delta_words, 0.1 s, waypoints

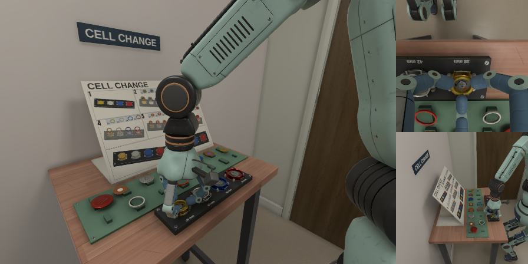R -34 293 344, -1 100 0, -97 -1 -25, 27, tips 0 -22 132, 19 11 132, -18 10 132. Base. Camera 1179, 1 31 95, 100 -3 0

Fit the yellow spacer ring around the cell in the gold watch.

R down 1 ccw 1 open 3t500498500i502501500m498502500 B501500500
